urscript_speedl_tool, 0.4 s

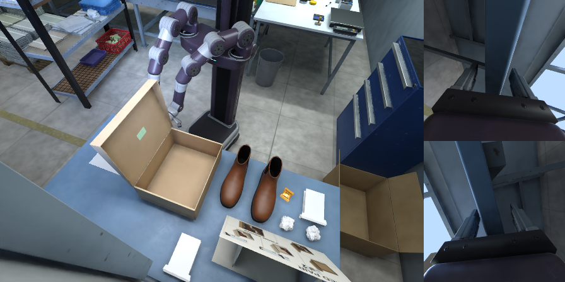R -455 973 804, -56 30 -77, 18 95 24, 69. L -306 970 756, -56 31 -77, -19 -95 -24, 70. Base. Camera 1727, 3 80 59, 100 -4 0

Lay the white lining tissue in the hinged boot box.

speedl(in_tool([-0.004, 0.009, 0.017, 0.00, 0.00, 0.00]), a=5) # right
rq_move(80) # right
speedl(in_tool([0.003, -0.008, 0.016, 0.00, 0.01, 0.00]), a=5) # left
rq_move(77) # left
set_base([0.000, 0.000, 0.000])
